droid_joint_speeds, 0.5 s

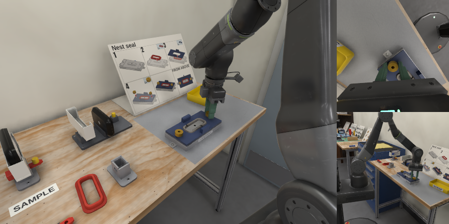R joints 9 35 93 0 52 101, 504 -133 47, 0 0 -100, -94 33 0, 30. Torso joints 449. Base. Camera 42 321 440, 73 -43 -53, -49 -87 2

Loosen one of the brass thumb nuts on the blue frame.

[0.00, 0.00, 0.00, 0.00, 0.01, -0.51, 1.00, 0.000, 0.000, 0.000, 0.000]
